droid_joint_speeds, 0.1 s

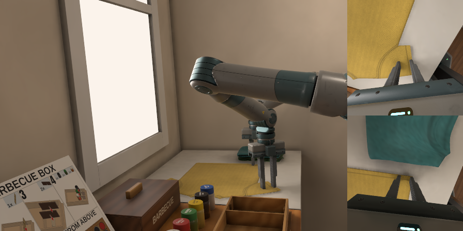R joints 91 41 -105 105 87 -76 136, 591 -217 794, 0 -1 -100, -95 -31 0, 32. L joints 105 16 -123 126 -95 58 66, 429 44 794, 0 -1 -100, -66 -76 1, 32. Torso joints 625. Base. Camera -111 1262 1258, 62 -77 -13, -79 -61 -8

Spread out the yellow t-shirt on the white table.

[0.00, 0.00, 0.00, 0.00, 0.00, 0.00, 0.00, 0.75, 0.00, 0.00, 0.00, 0.00, 0.00, 0.00, 0.00, 0.75, 0.000, 0.000, 0.000, 0.00]
